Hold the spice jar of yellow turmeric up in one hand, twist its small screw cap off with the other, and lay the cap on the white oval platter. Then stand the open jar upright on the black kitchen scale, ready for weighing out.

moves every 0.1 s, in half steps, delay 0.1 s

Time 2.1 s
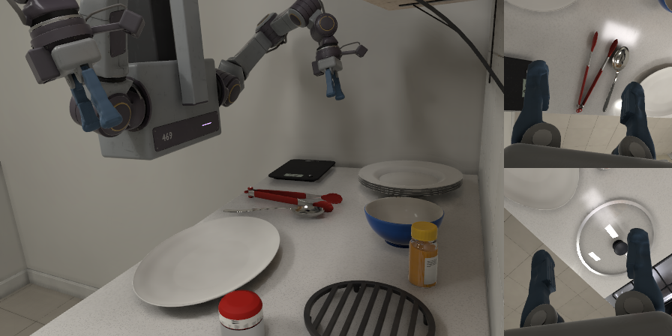C515 R448517374525597501560486421072e438456430 L551529514510595472456479413072e515479577

hold
B500496503
B499485512
B497470525
B496455536
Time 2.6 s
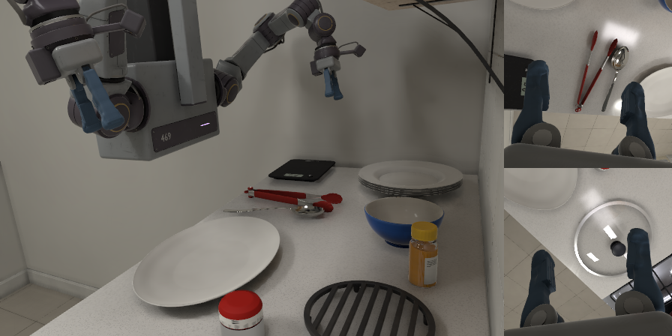C515 R449517371525597502561486422072e438456429 L549529514510596472457479412072e512479576

B496446543
B496441547
B496441547
B497445544
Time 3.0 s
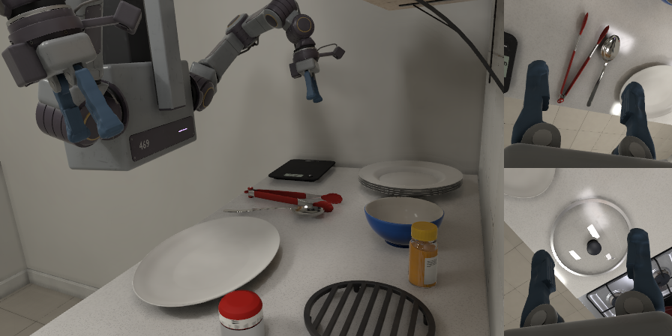C515 R453517353524597505571486431072e435456411 L534529507514595474469479407072e492479566

B497454537
B498467527
B498482515
hold
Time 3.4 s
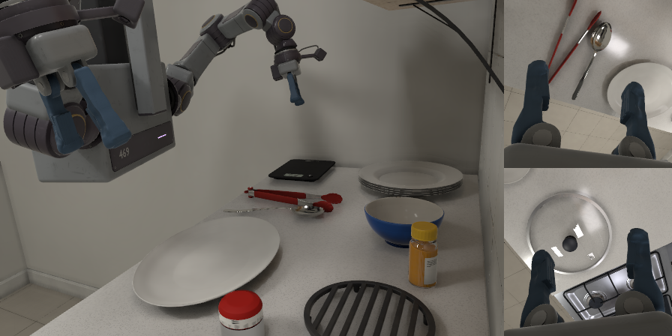C515 R458517340524597507577486438072e435456394 L523529501516595475478479405072e474479554

hold
hold
hold
hold
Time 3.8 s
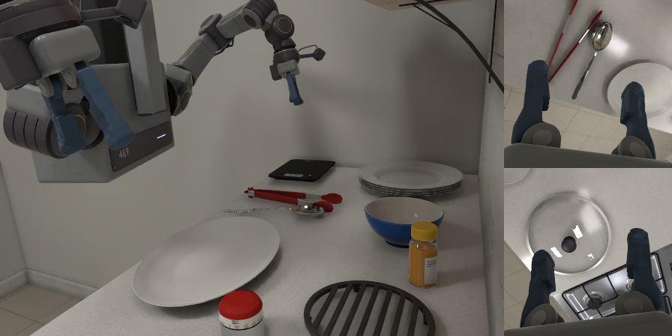C515 R458517340524597507577486438072e435456393 L523529502516596475479479405072e473479553

hold
R505514507500502500489 L496508487500508498500
R513530516502504500500 L491516471497516496500
R525552528502506500500 L486526454497528492500
R537566536504508499500 L484530444494536489500
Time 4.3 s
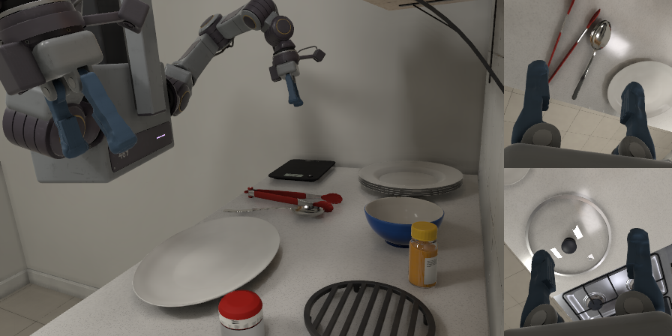C515 R459519341524597507577486438072e436457394 L523530500516595475475479405072e473479553

R548574544506510497500 L483534438494544487500
R558576551506512497500 L481532438492546487500
R566574553506512497500 L481532440488548488500
R571572555506514497500 L482530444485546486500
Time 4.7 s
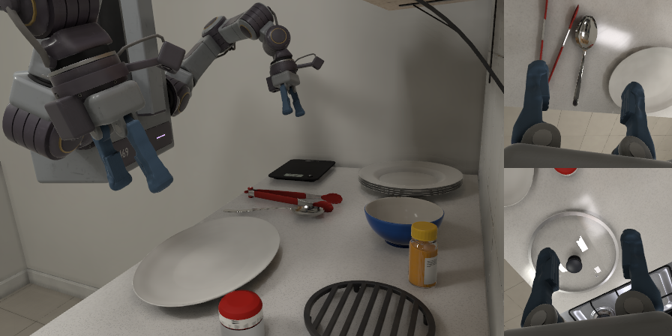C515 R467531348525596509573487433061e444460397 L520535490516594468453479414072e475481553

R576568554508514497500 L482528446483546485500
R580562553508516497500e547530522 L484526446483544485500
R587554554508516497500 L485524448481544483500
R591548555507518495500 L485526448479542483500
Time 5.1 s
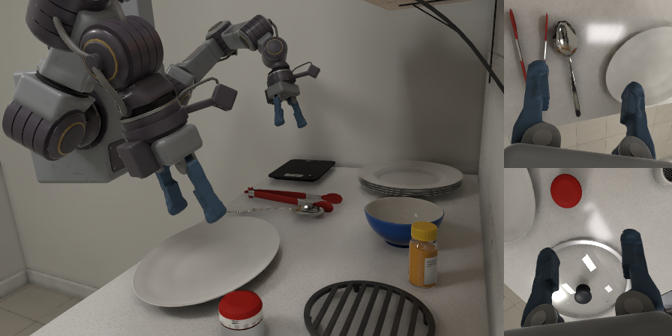C515 R479543357527596510568489427061e452464401 L517540481514589457431478431072e478484553

R595544554509518494500e522518512 L485524450475542484500
R597540554509518494500e512510500 L485524450473540482500
R598536552509518494500e506506491 L485522450471538483500
R600530551509518494500e505504485 L485524450470534481500
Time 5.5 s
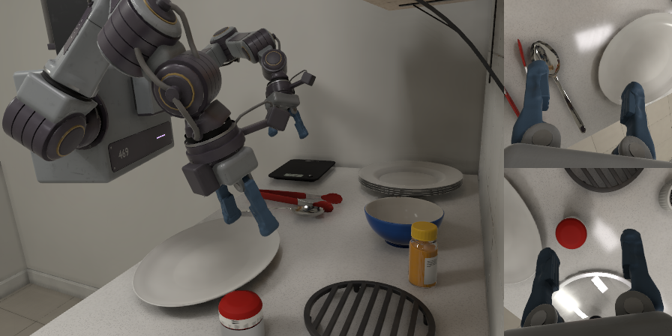C515 R494551366530595512560491420061e457468404 L515545472509582444415478453072e481489554

R602526551507518495500e507508481 L485524450466532482500
R604520551507516495500e513512479 L485522450464528480500
R606518550507516495500e516518477 L485522450462524478500
R608514548507516493500e522524476 L485522450460522479500
